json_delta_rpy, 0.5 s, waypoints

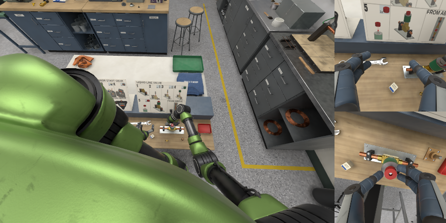R 394 148 931, 0 -1 -100, 70 -72 1, 29, tips 0 -24 145, 12 22 146, -12 22 146. L 273 318 982, 76 30 -58, 36 -93 0, 85, tips 0 52 146, 12 -50 147, -12 -50 147. Base. Head 29 63. Camera 88 30 1818, 40 22 -89, 48 -88 0

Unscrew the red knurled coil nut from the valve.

{"right": {"position": {"x": 1.3, "y": 0.4, "z": 0.4}, "rotation": {"roll": 0.4, "pitch": 0.0, "yaw": -66.3}, "grip": 0.18, "thumb": {"thumb_x": 0.0, "thumb_y": 3.3, "thumb_z": 0.8}, "index": {"index_x": 0.0, "index_y": -2.5, "index_z": 1.1}, "middle": {"middle_x": 0.0, "middle_y": -3.6, "middle_z": 0.0}}, "left": {"position": {"x": 0.1, "y": 0.1, "z": 0.0}, "thumb": {"thumb_x": 0.0, "thumb_y": 0.3, "thumb_z": 0.0}, "index": {"index_x": 0.0, "index_y": -0.4, "index_z": 0.0}, "middle": {"middle_x": 0.0, "middle_y": -0.4, "middle_z": 0.0}}, "base": {"forward": 0.1, "left": 0.0, "turn_left": 0.0}}
